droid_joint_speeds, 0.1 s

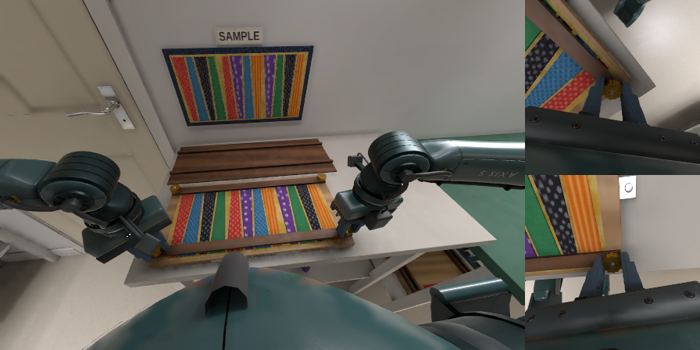R joints 96 70 -99 143 -91 87 -113, 279 -235 44, 0 0 -100, 11 -99 0, 25. L joints 113 56 -117 140 -87 76 114, 290 192 43, -1 0 -100, -55 83 1, 25. Torso joints 335. Base. Head -8 45. Camera 110 -12 416, 70 -10 -71, -14 -99 0

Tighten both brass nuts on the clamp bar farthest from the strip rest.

[-0.06, 0.01, 0.04, -0.01, -0.02, 0.00, 2.22, 0.88, 0.00, 0.01, -0.03, 0.00, -0.01, -0.03, -2.24, 0.88, 0.006, 0.000, 0.000, 0.00, 0.00, 0.00]
